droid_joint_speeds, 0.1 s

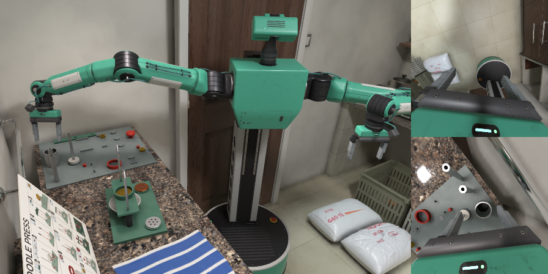R joints 132 59 101 51 56 73 -101, 226 -958 149, 25 -1 -97, -4 -100 -1, 82. L joints 84 68 -72 126 95 -101 58, 447 315 189, 0 0 -100, 0 -100 0, 110. Torso joints 685. Base. Camera 1448 -392 814, -88 8 -47, 7 100 3

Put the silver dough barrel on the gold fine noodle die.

[-0.16, 0.14, 0.24, -0.05, -0.02, -0.15, -0.03, 0.26, 0.00, 0.00, 0.00, 0.01, 0.00, 0.00, 0.00, 0.00, 0.000, 0.000, 0.000, 0.00]
